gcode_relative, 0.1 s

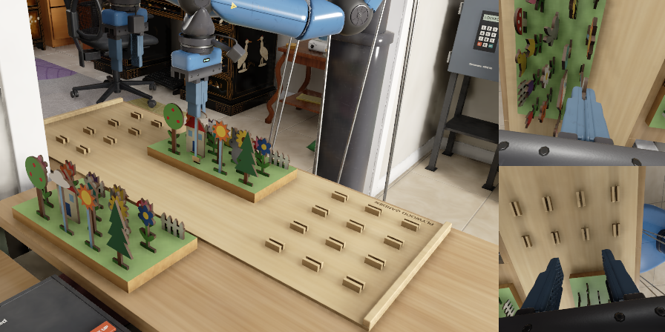R 440 -318 184, 2 -1 -100, -100 -3 -2, 50. L 482 -57 150, 0 0 -100, 100 -2 0, 3. Base. Camera 1197 602 516, -72 -52 -45, -61 79 5

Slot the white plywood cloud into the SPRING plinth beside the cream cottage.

T2 G91 G1 X0.0 Y0.0 Z0.0 A0.0 B0.0 C0.0 S0.0
